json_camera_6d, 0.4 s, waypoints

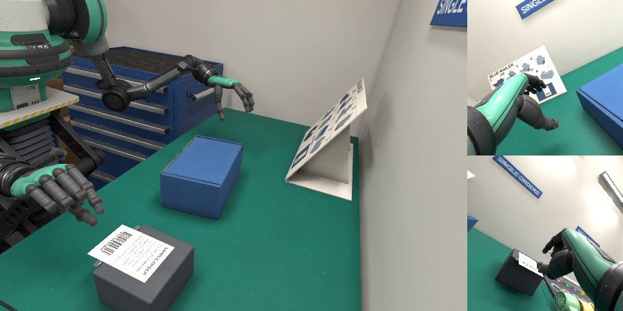R -234 97 452, 72 69 -1, 56 -60 -57, 12, tips 15 28 124, 15 66 125, 6 44 74, -10 40 66, -21 39 59. L 3 -137 855, 27 96 8, -86 21 46, 78, tips 15 0 124, 21 -94 126, 4 -93 125, -12 -94 122, -27 -93 108. Base. Camera 1244, 9 -87 -48
{"right": {"position": [-0.234, 0.097, 0.452], "rotation": [0.399, -0.407, 0.822, 0.563, -0.599, -0.570], "gripper": 0.012, "thumb": [0.015, 0.028, 0.124], "index": [0.015, 0.066, 0.125], "middle": [0.006, 0.044, 0.074], "ring": [-0.010, 0.040, 0.066], "little": [-0.021, 0.039, 0.059]}, "left": {"position": [0.003, -0.137, 0.855], "rotation": [-0.426, 0.195, -0.883, -0.863, 0.206, 0.462], "gripper": 0.078, "thumb": [0.015, 0.000, 0.124], "index": [0.021, -0.094, 0.126], "middle": [0.004, -0.093, 0.125], "ring": [-0.012, -0.094, 0.122], "little": [-0.027, -0.093, 0.108]}, "base": [0.000, 0.000, 0.000]}

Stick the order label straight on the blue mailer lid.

{"right": {"position": [-0.233, 0.125, 0.466], "rotation": [0.404, -0.406, 0.820, 0.564, -0.595, -0.573], "gripper": 0.013, "thumb": [0.015, 0.027, 0.124], "index": [0.015, 0.067, 0.125], "middle": [0.006, 0.044, 0.075], "ring": [-0.010, 0.040, 0.066], "little": [-0.021, 0.039, 0.060]}, "left": {"position": [0.026, -0.091, 0.775], "rotation": [-0.607, -0.052, -0.793, -0.780, -0.151, 0.607], "gripper": 0.078, "thumb": [0.015, 0.000, 0.124], "index": [0.021, -0.094, 0.125], "middle": [0.004, -0.093, 0.125], "ring": [-0.012, -0.094, 0.122], "little": [-0.028, -0.094, 0.107]}, "base": [0.000, 0.000, 0.000]}
